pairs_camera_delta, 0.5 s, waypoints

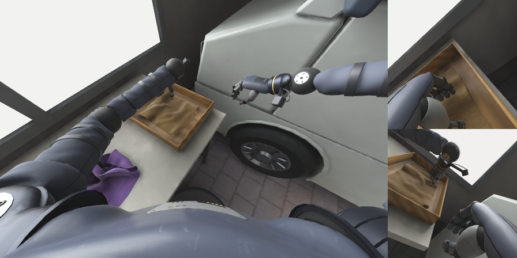R 189 -127 549, -21 36 91, -73 -68 10, 20, tips 15 29 125, 21 64 126, 4 64 126, -12 65 122, -28 67 109. L -149 -187 700, 1 53 85, 83 47 -30, 54, tips 15 -13 124, 21 -81 125, 4 -82 125, -13 -82 122, -28 -84 110. Base. Head 3 58. Camera 534, 0 -53 -85

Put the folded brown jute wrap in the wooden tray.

R: position x=+0 y=+0 z=+0 grip=+1 thumb thumb_x=+0 thumb_y=-1 thumb_z=+1 index index_x=+0 index_y=+0 index_z=+0 middle middle_x=+0 middle_y=+1 middle_z=+0 little little_x=+0 little_y=+0 little_z=+0 | L: position x=+0 y=+10 z=+17 rotation rx=+0.0 ry=+0.1 rz=+0.1 grip=+1 thumb thumb_x=+0 thumb_y=+0 thumb_z=+0 index index_x=+0 index_y=+0 index_z=+0 middle middle_x=+0 middle_y=+0 middle_z=+0 ring ring_x=+0 ring_y=+0 ring_z=+0 little little_x=+0 little_y=+0 little_z=+0 | base forward=+0 left=+0 turn_left=+0.0 | head pan=-0.1 tilt=-0.1
